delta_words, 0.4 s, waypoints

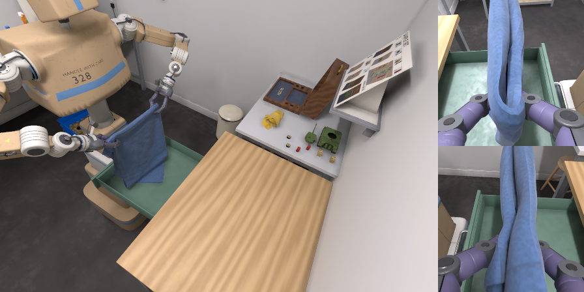R -379 749 648, 41 61 68, 86 -1 -50, 3, tips 0 -11 145, 0 8 144. L -253 749 863, -39 61 -69, -86 2 50, 3, tips 0 7 147, 0 -12 146. Base. Camera 1795, 8 75 66, 99 -10 0

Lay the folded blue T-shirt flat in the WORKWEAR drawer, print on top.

R left 75 down 93 away 44 tipaway 1 tipleft 2 close 3t500529482i500461471 L left 74 down 94 away 45 tipaway 2 tipleft 3 close 3t500466476i500547465 B500500500
